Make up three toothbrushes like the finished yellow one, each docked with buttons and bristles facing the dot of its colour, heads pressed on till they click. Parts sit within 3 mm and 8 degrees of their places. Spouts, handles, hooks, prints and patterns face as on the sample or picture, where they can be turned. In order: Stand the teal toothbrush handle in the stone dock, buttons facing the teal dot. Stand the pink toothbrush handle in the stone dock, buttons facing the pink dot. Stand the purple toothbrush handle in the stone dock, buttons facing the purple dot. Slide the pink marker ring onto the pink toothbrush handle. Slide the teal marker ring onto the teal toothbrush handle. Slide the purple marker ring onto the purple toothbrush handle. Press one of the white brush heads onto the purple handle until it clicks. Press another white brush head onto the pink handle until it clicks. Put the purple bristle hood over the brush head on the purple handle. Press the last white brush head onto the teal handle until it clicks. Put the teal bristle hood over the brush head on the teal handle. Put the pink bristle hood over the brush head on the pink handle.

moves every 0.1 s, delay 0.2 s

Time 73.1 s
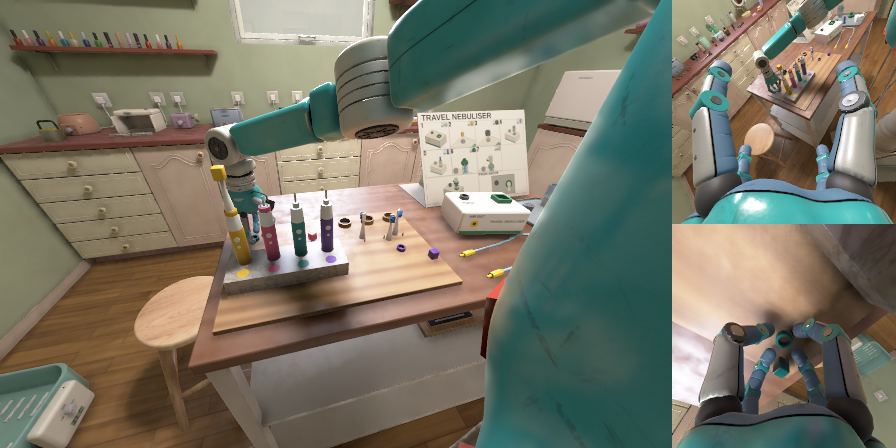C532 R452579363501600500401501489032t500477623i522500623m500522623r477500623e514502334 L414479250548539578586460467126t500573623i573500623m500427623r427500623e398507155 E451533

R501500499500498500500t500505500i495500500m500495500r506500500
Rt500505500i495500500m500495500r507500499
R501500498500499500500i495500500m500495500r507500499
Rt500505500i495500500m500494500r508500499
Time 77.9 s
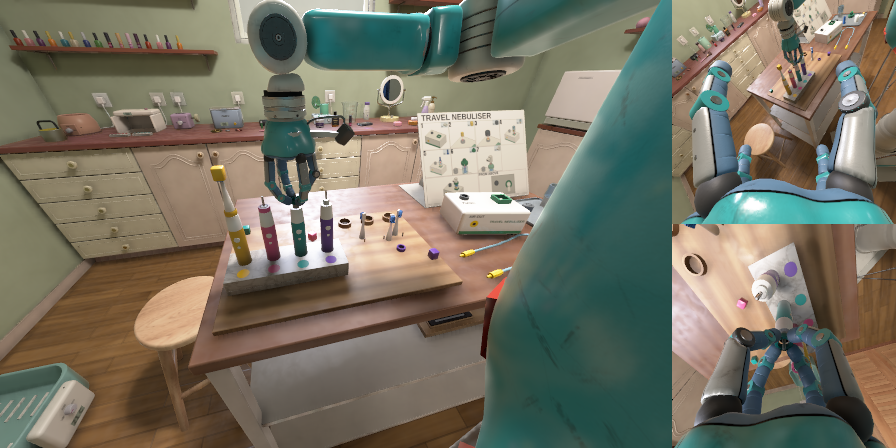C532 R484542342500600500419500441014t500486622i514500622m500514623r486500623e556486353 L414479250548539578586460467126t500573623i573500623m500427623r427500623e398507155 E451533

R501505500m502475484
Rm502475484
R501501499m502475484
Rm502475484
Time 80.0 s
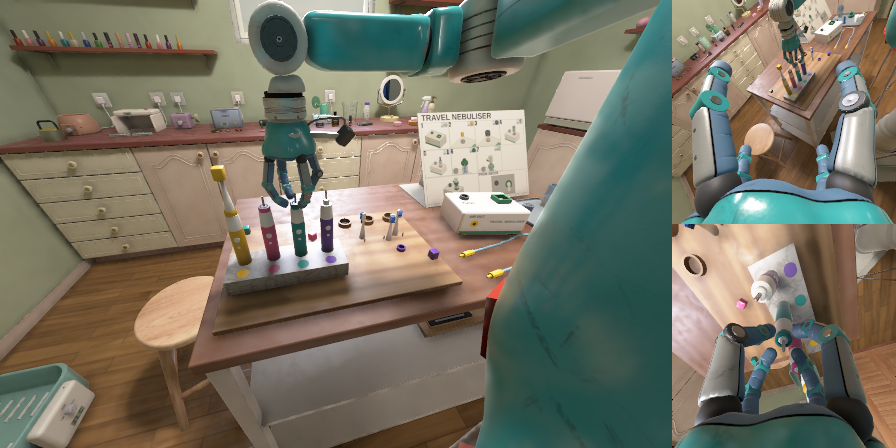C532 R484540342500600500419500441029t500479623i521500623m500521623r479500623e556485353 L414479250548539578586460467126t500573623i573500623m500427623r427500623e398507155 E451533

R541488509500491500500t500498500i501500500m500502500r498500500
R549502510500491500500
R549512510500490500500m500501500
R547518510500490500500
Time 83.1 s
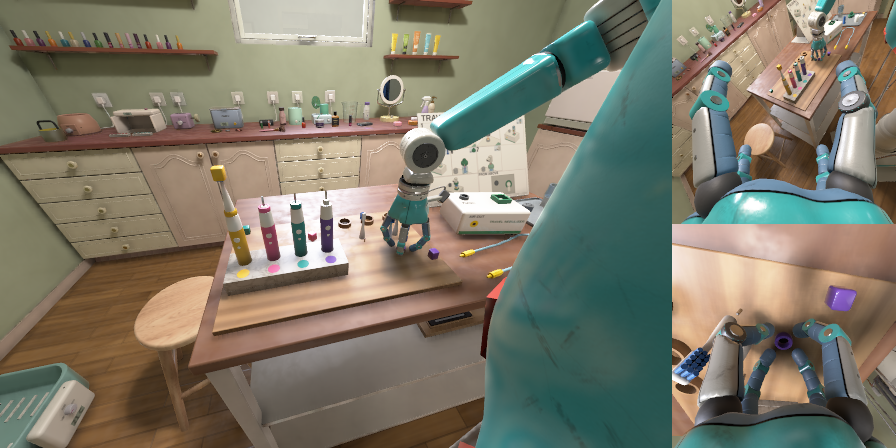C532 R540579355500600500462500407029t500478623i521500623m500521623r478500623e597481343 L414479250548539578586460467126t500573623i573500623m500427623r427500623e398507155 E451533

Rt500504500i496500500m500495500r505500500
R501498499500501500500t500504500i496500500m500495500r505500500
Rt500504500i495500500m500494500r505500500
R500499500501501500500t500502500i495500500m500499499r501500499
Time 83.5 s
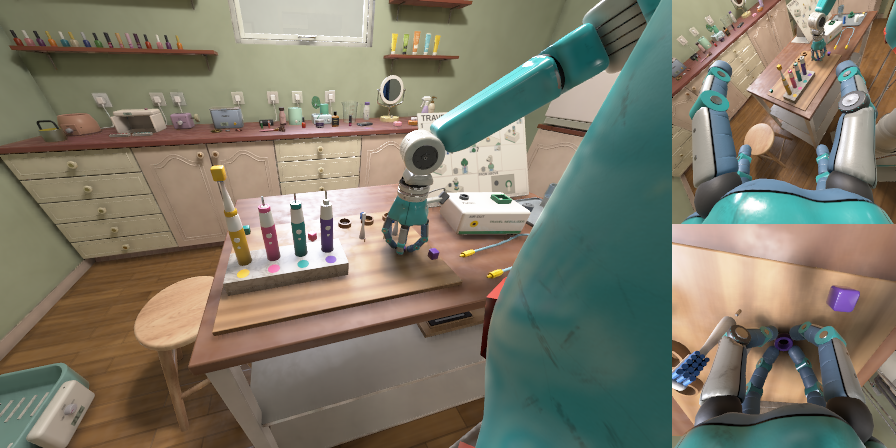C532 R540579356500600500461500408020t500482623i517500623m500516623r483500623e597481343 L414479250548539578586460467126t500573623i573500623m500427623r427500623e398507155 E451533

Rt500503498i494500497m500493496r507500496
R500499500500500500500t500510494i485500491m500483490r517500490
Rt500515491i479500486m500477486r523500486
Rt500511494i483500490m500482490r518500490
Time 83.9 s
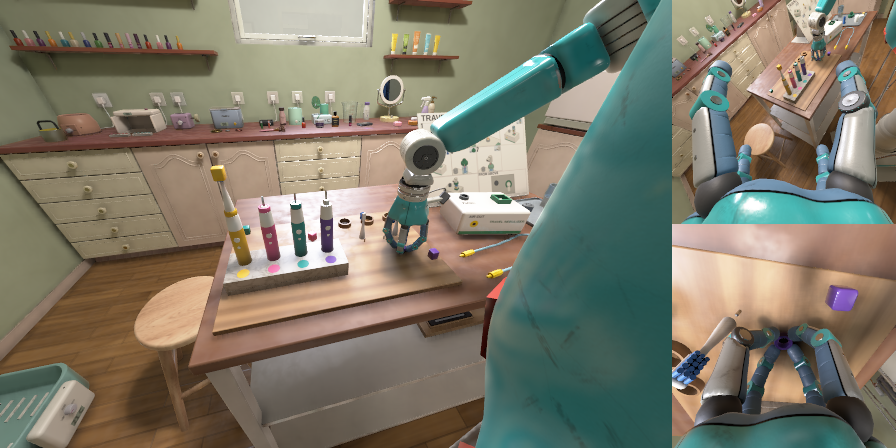C532 R540579356500600501460501408016t500484623i515500623m500514623r485500623e597481343 L414479250548539578586461467126t500573623i573500623m500427623r427500623e398507155 E451533

R500498499
R500492499
R500483500
R497473500
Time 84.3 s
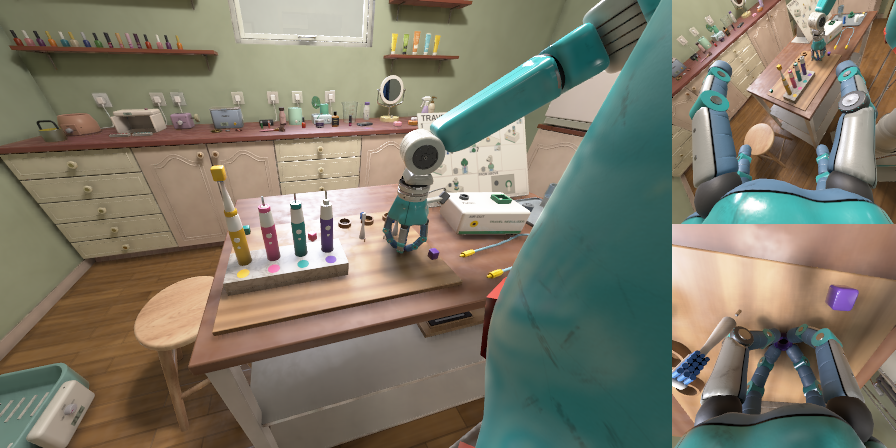C532 R540578355500600500460500408014t500485622i514500622m500513623r486500622e597480343 L414479250548539578586460467126t500573623i573500623m500427623r427500623e398507155 E451533

R493464498
R487457496
R480455495
R473457494
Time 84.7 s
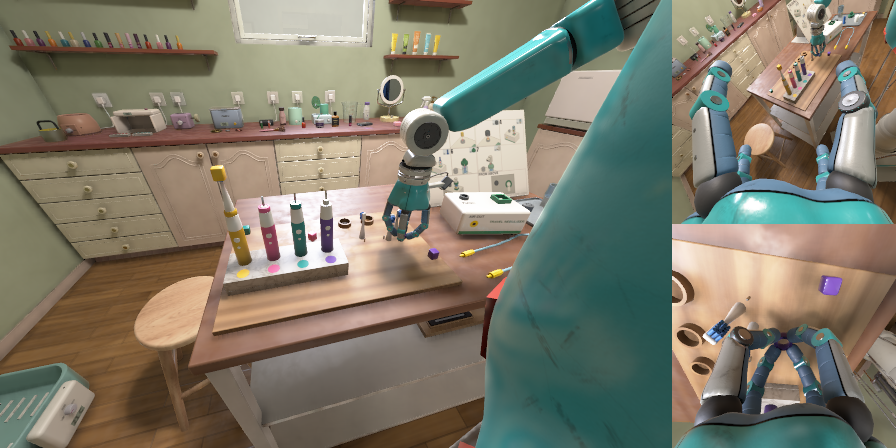C532 R538565355500600501460501408014t500485622i514500622m500513623r486500622e598471343 L414479250548539578586460467126t500573623i573500623m500427623r427500623e398507155 E451533

R467460493e485495508 Le500500501
R463464491
R460467491
R458470490
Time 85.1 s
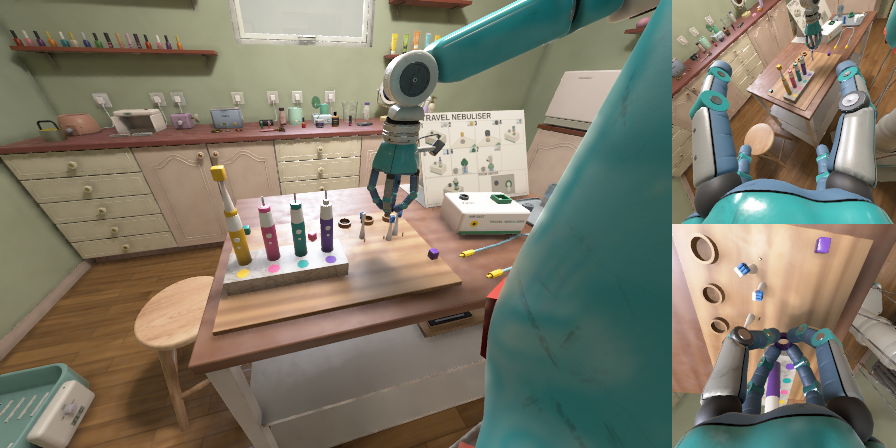C532 R527549353500600501460500408014t500485622i514500622m500513623r486500622e594468345 L414479250548539578586460467126t500573623i573500623m500427623r427500623e398507155 E451533

R457473491
R458479491
R463487491
R476503494
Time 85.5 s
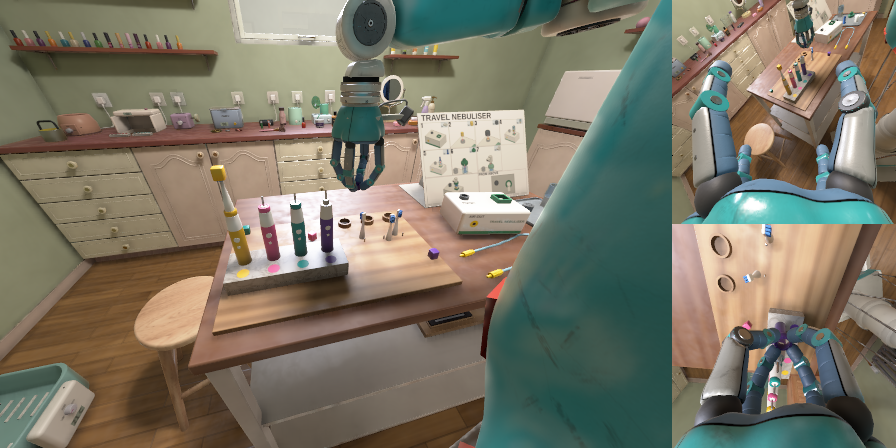C532 R506535348500600500460500408014t500485622i514500622m500513623r486500622e576475352 L414479250548539578586461467126t500573623i573500623m500427623r427500623e398507155 E451533

R489516497
R497517499
R501512499
R501505499
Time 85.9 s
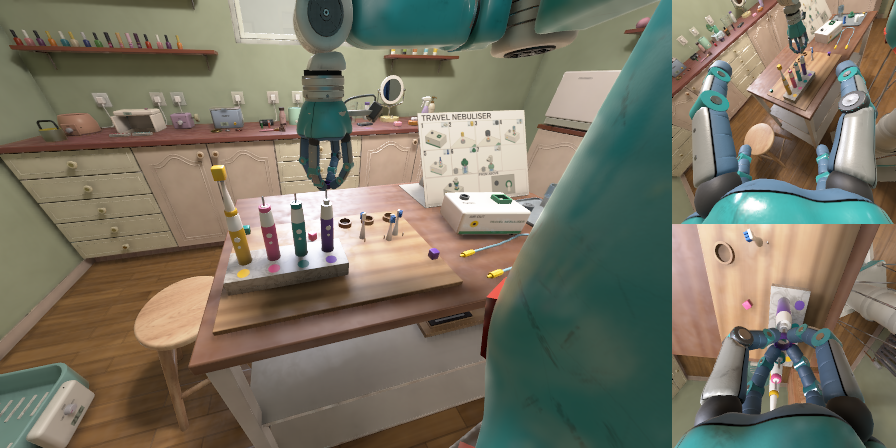C532 R497538346500600500460500408014t500485622i514500622m500513623r486500622e569480353 L414479250548539578586460467126t500573623i573500623m500427623r427500623e398507155 E451533

hold
hold
hold
hold
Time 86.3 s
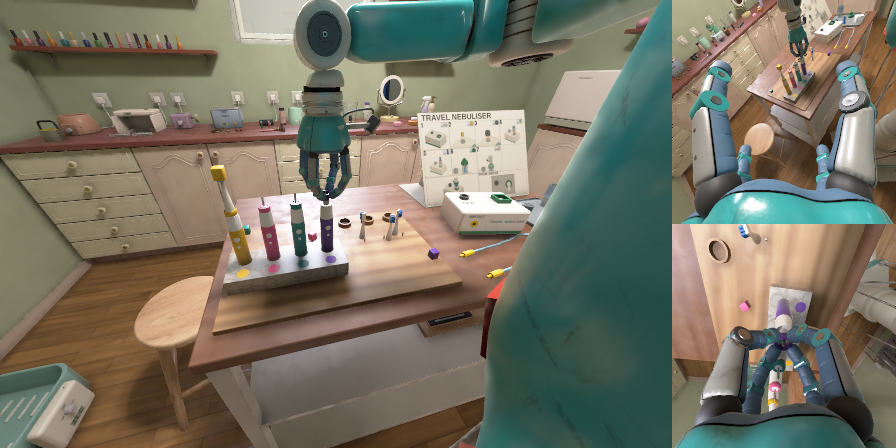C532 R497540346500600500460500408014t500485622i514500622m500513623r486500622e569481353 L414479250548539578586460467126t500573623i573500623m500427623r427500623e398507155 E451533

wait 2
R501500500
R502500500
R502501500
hold
R500501499
R500501499
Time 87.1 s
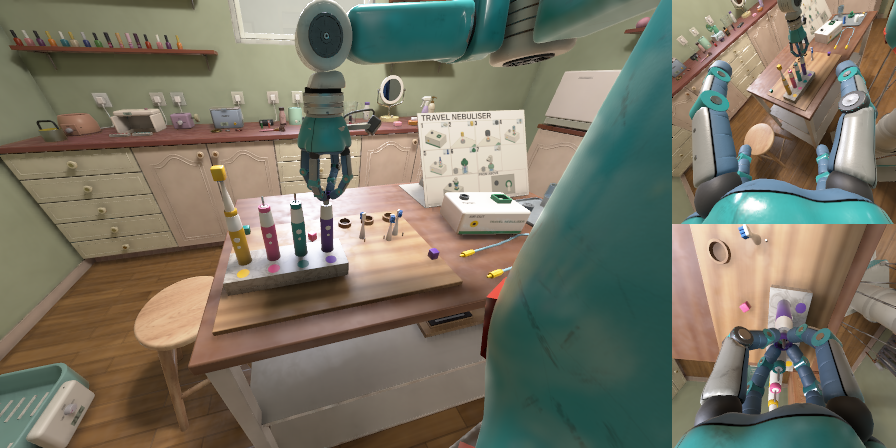C532 R498541346500600500460500408014t500485622i514500622m500513623r486500622e570481353 L414479250548539578586460467126t500573623i573500623m500427623r427500623e398507155 E451533

hold
R501500499
R501502499
R501503500m499483491r517499491
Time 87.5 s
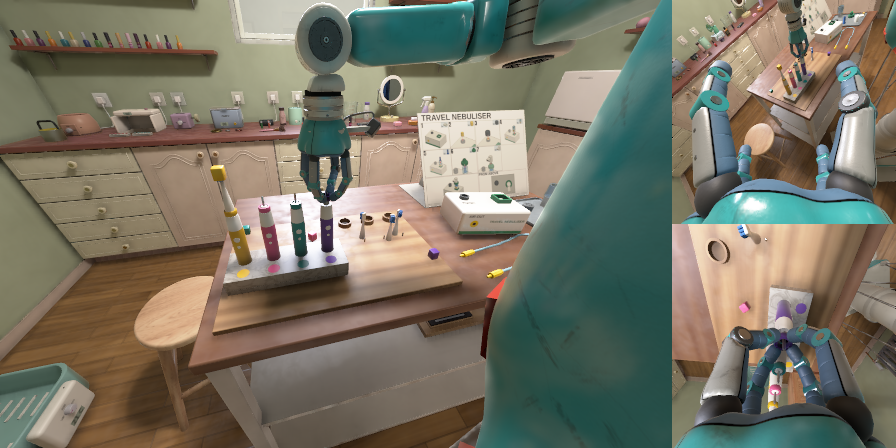C532 R497541346500600500460500408014t500485622i514500622m500513623r486500622e570481353 L414479250548539578586460467126t500573623i573500623m500427623r427500623e398507155 E451533

R501505500m499483491
R501505499t500512494i482499490m499481490r518499490
Rt500513493i480499488m499479488r521499488
Rt500515492i478499486m499477486r523499486
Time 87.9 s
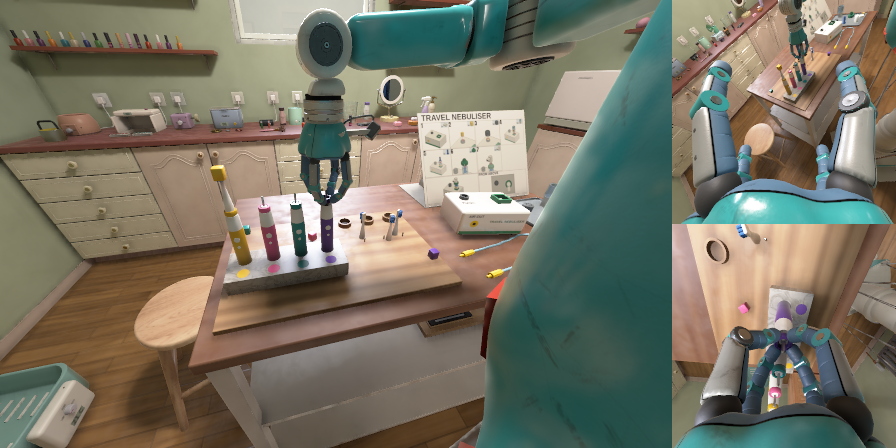C532 R497543346500600500460500408014t500485622i514500622m500513623r486500622e570482353 L414479250548539578586460467126t500573623i573500623m500427623r427500623e398507155 E451533

Rt500516491i477499485m499476484r524499485
Rm499476485
Rt500509496i486500493m499486493r514500493
Rt500501500i499500500m500499500r501500500
Rt500499500i501500500m500501500r499500500
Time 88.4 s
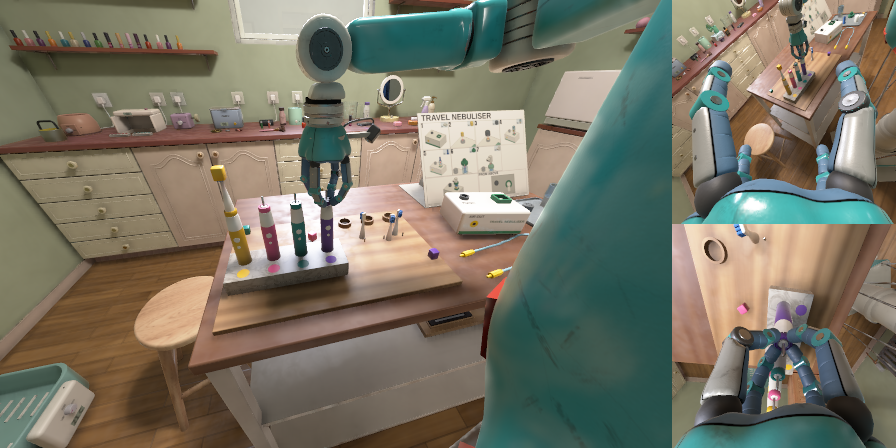C532 R498544346500600500460500408014t500486622i514500622m500513623r486500622e570482353 L414479250548539578586460467126t500573623i573500623m500427623r427500623e398507155 E451533

Rt500497500i503500500m500503500r498500500
Rt500496499i503500499m500503499r497500499
Rt500495500i505500500m500507500r495500500
R500499500i505500500r494500500
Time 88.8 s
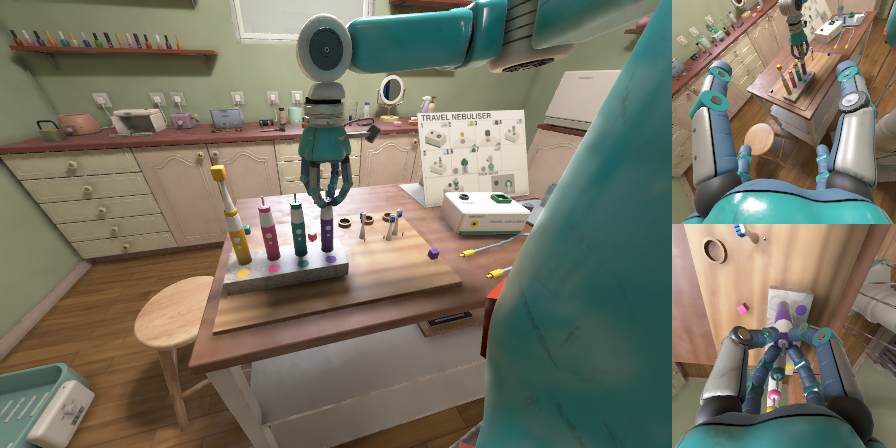C532 R498544346500600500460500408018t500483623i516500623m500515623r484500623e570482353 L414479250548539578586460467126t500573623i573500623m500427623r427500623e398507155 E451533

Ri504500501
R500495500
R500487500
R501480500500502500500
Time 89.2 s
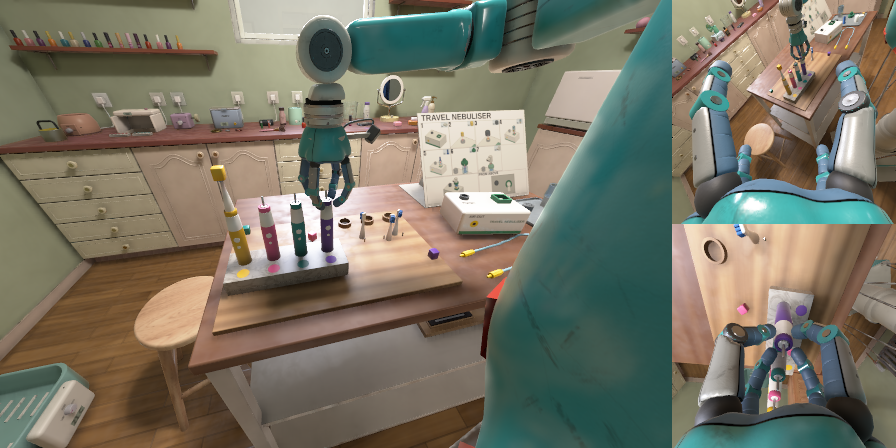C532 R498544346500600500460500408029t500479623i521500623m500522623r478500623e569482353 L414479250548539578586460467126t500573623i573500623m500427623r427500623e398507155 E451533

R502476500500506500500i501500500
R504477503500510500500
R508482507500515500500
R511489510500517500500i499500499m500499499
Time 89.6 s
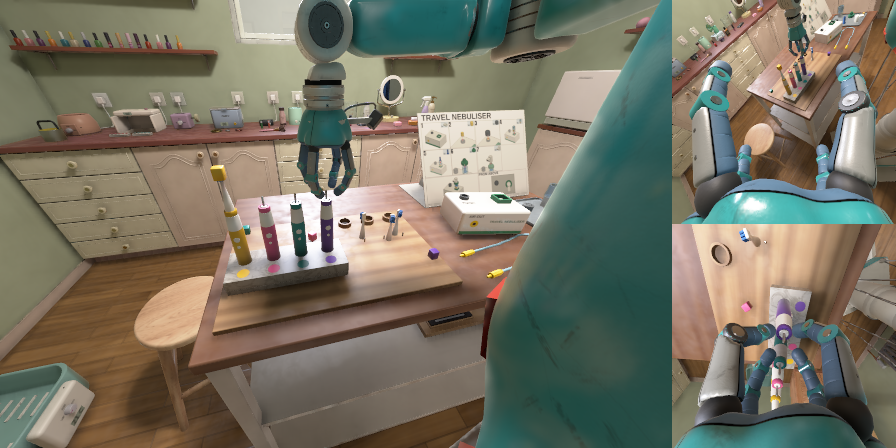C532 R498535346500600500454500411030t500479623i522500623m500522623r478500623e571478353 L414479250548539578586460467126t500573623i573500623m500427623r427500623e398507155 E451533

R513495512500518500500t500505498i491500496m500491496r508500497
R514499513500519500500t500501500i498500500m500497500r502500500
R514501514500519500500t500503499i495500498m500494498r506500498
R514503514500518500500t500510495i486500493m500485493r515500493
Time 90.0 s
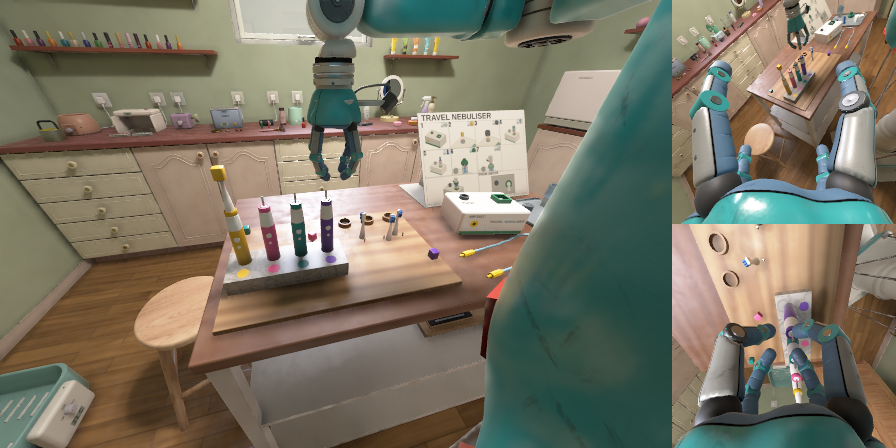C532 R503532351500600500433500426024t500481622i518500621m500518622r480500622e576475352 L414479250548539578586460467126t500573623i573500623m500427623r427500623e398507155 E451533

R514504513500518500500t500500501i499500500m500499500r501500500
R514505513500518500500t500505498i492500497m500492497r508500497
R514506512500519500500t500495503i506500504m500506504r495500504
R513508511500519500500i507500504m500507504r494500504
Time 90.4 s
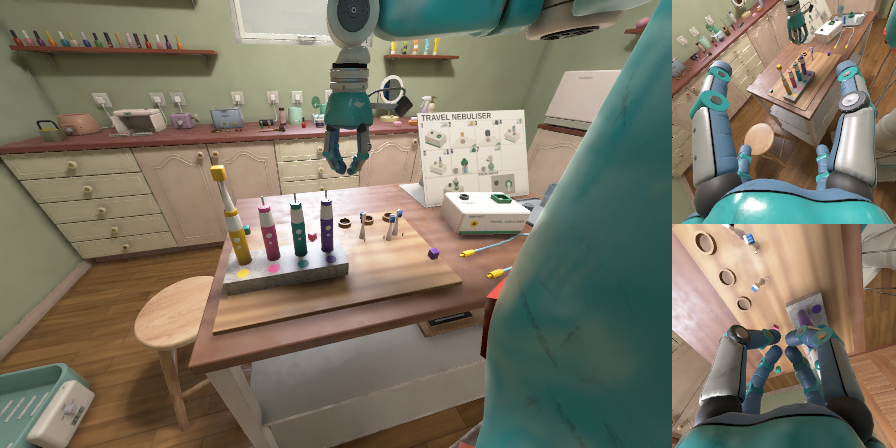C532 R508533356500600500417500445009t500486619i510500618m500510618r489500618e580473351 L414479250548539578586460467126t500573623i573500623m500427623r427500623e398507155 E451533

R511510511500518500500t500496503
R511512510500518500500r495500502
R510513509501518500500
R509515508501518500500
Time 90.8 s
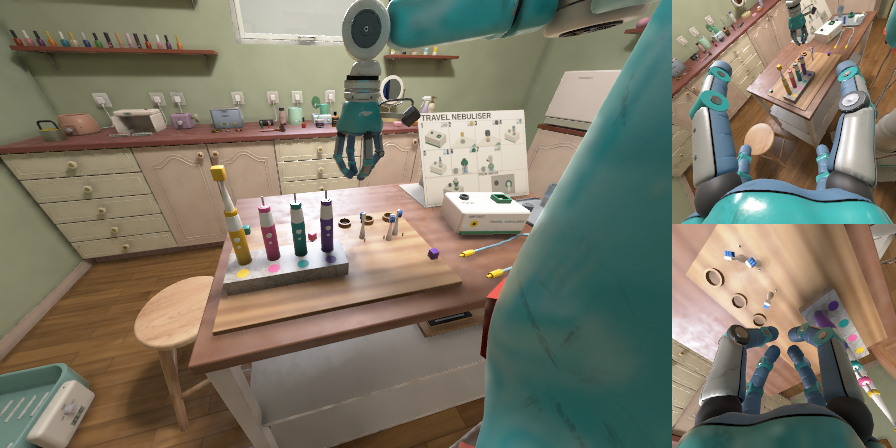C532 R513537362500600500404500471020t500482622i517500622m500516623r484500623e584473350 L414479250548539578586460467126t500573623i573500623m500427623r427500623e398507155 E451533

R507516506500519500500m500501500
R505517504500519500500
R504518504500518500500
R504518502500517500500
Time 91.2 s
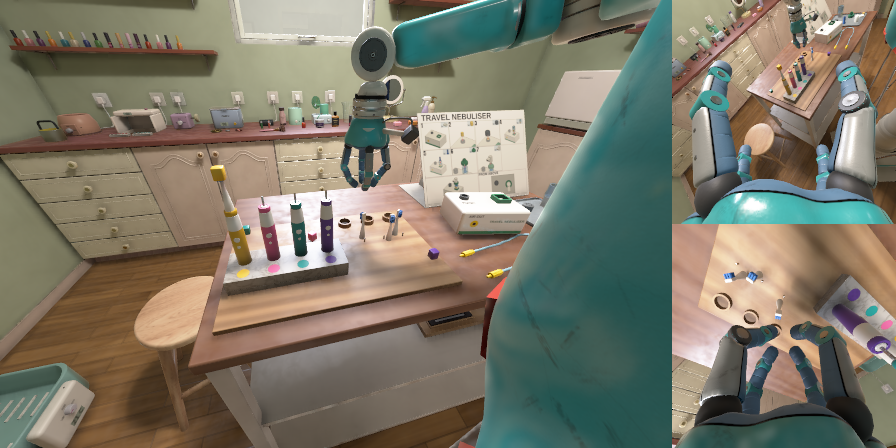C532 R517545365500600500400500499023t500481623i519500623m500518623r481500623e586475349 L414479250548539578586460467126t500573623i573500623m500427623r427500623e398507155 E451533

R502516501500517500500e499506500
R502514500500515500500
R501511501500512500500
R501509500500509500500
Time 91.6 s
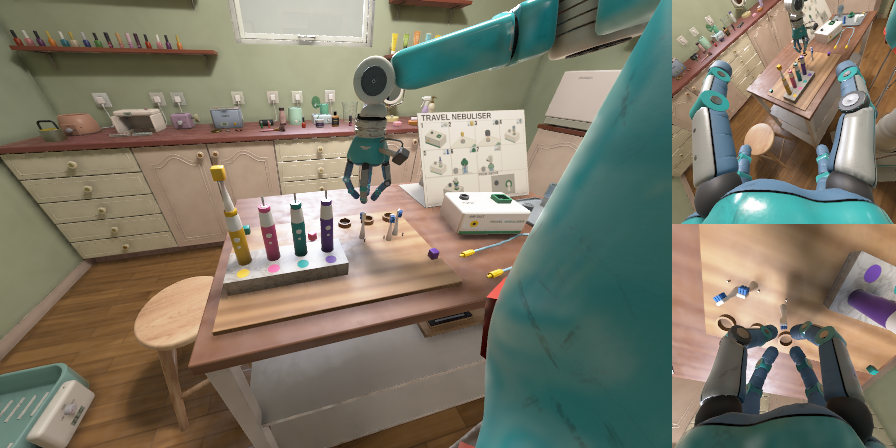C532 R518553367500600500404500529024t500481624i519500623m500519623r481500623e586479349 L414479250548539578586460467126t500573623i573500623m500427623r427500623e398507155 E451533

R500508499500505500500
R500505499500503500500
hold
R501499500
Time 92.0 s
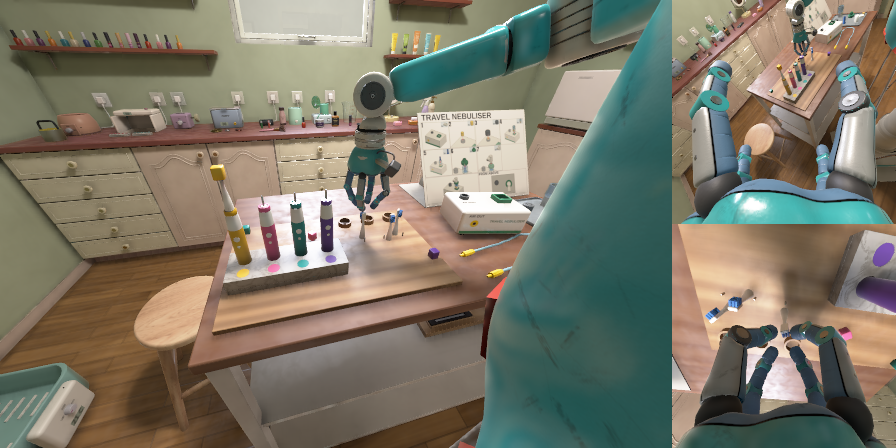C532 R518558367500600500408500540024t500481624i519500623m500519623r481500623e585481349 L414479250548539578586461467126t500573623i573500623m500427623r427500623e398507155 E451533

hold
hold
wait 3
R500498500500503500500
R500498500500506500500
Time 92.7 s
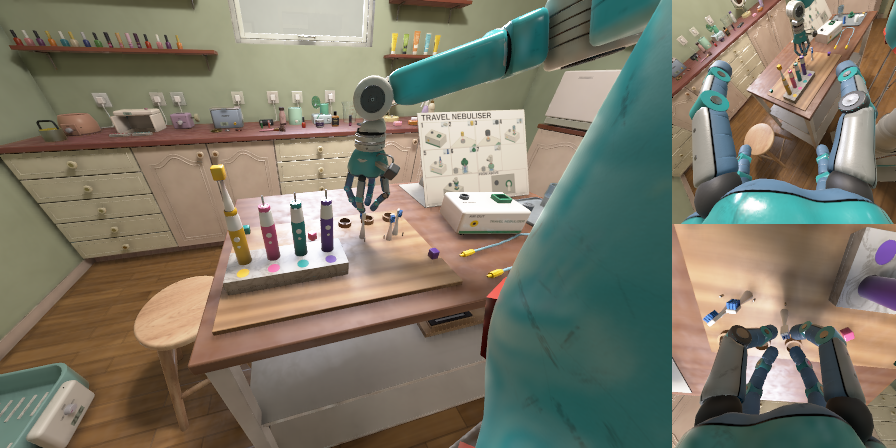C532 R519558367500600500409500540024t500481624i519500623m500519623r481500623e585481349 L414479250548539578586460467126t500573623i573500623m500427623r427500623e398507155 E451533

R500497499500510500500
R501497499500514500500
R501497500501516500500
R501497500500518500500
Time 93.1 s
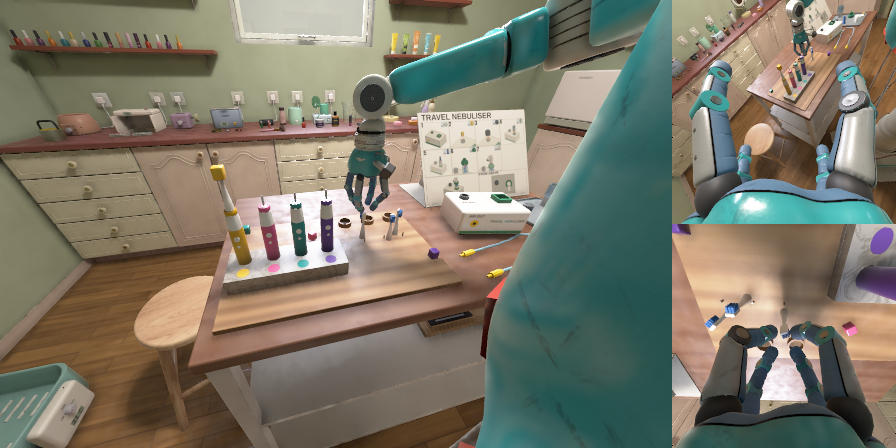C532 R518558367500600500416500554024t500481624i519500623m500519623r481500623e585481349 L414479250548539578586460467126t500573623i573500623m500427623r427500623e398507155 E451533

R501496499500518500500
R500496499500518500500
R500496500500518500500
R501496500500519500500
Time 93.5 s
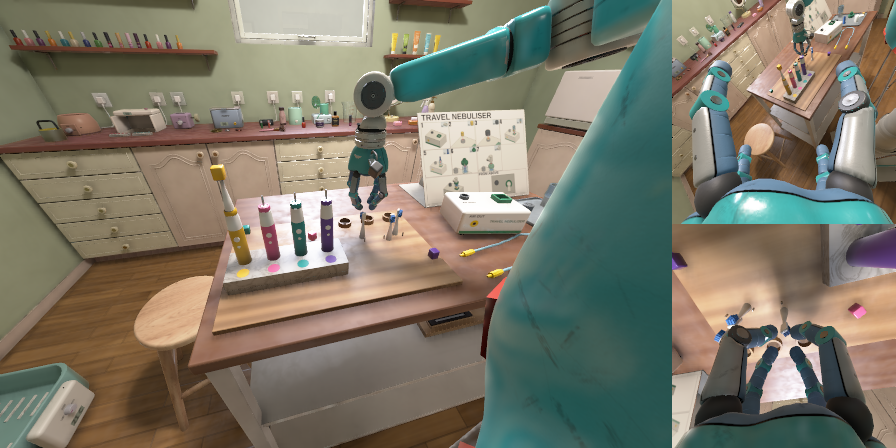C532 R518556367499600500433499574024t500481624i519500623m500519623r481500623e586481349 L414479250548539578586460467126t500573623i573500623m500427623r427500623e398507155 E451533

R501496499500519500500
R500497499500518500500
R500497500500518500500
R500496500500519500500
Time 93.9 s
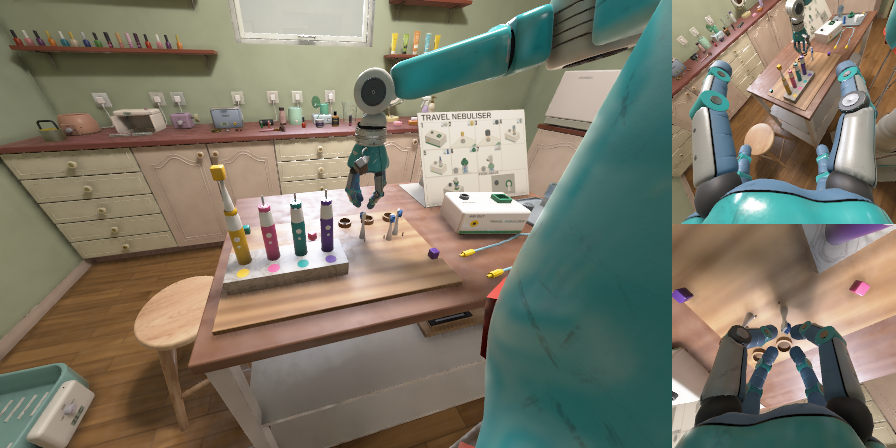C532 R519555367500600500457500590024t500481624i519500623m500519623r481500623e586481348 L414479250548539578586460467126t500573623i573500623m500427623r427500623e398507155 E451533

R501496499500518500500
R501496499500518500500
R500496500500519500500
R500497500500518500500
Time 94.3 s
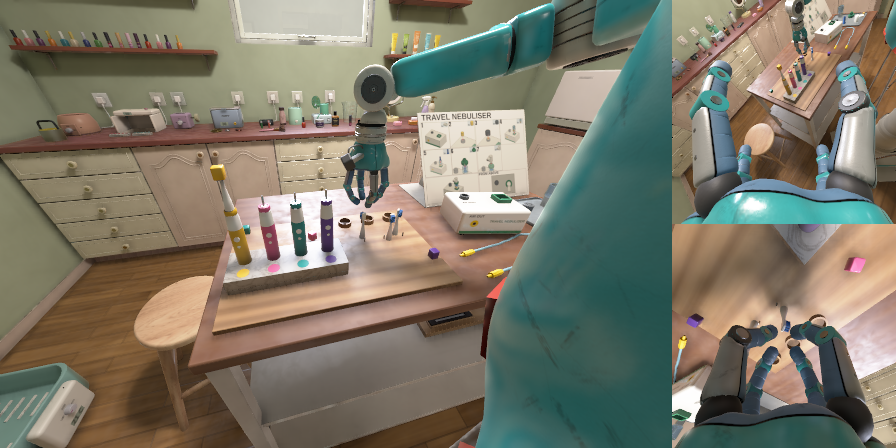C532 R519554367499600500481500598024t500481624i519500623m500519623r481500623e586481348 L414479250548539578586460467126t500573623i573500623m500427623r427500623e398507155 E451533

R500498499500518500500
R501499499500518500500
R501500499500519500500
R500501499500519500500
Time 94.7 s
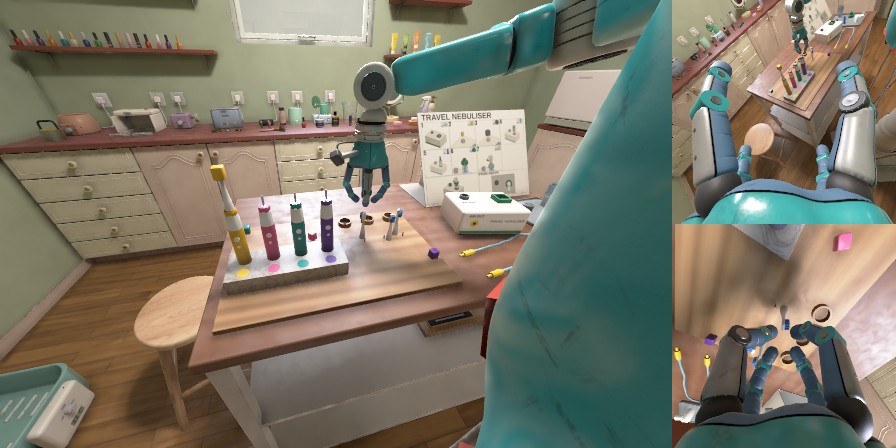C532 R519554367499600500512500599024t500481624i519500623m500519623r481500623e586482348 L414479250548539578586460467126t500573623i573500623m500427623r427500623e398507155 E451533

R500502499501518500500
R500502500501518500500e500500500
R500501500500518500500
R501501500500519500500
